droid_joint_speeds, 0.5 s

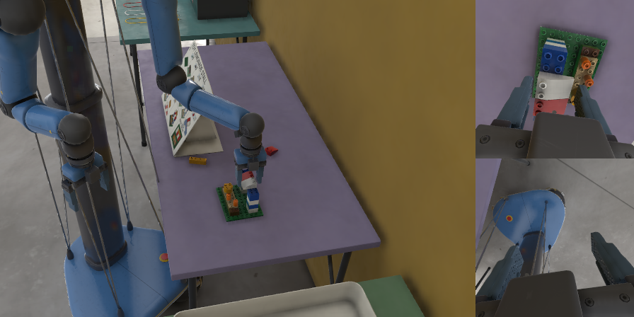R joints 6 -32 143 0 -111 -6, 229 -231 1024, 0 0 -100, 0 -100 0, 94. L joints 2 -1 91 0 -90 -40, 429 231 875, 1 1 -100, -61 -79 -1, 58. Torso joints 833. Base. Camera 1092 -748 1969, -45 62 -65, 79 62 4

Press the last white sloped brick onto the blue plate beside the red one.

[0.00, 0.00, 0.00, 0.00, 0.00, 0.00, 0.00, 0.36, 0.00, 0.13, 0.01, -0.14, -0.32, 0.31, 0.000, 0.000, 0.000, 0.000]
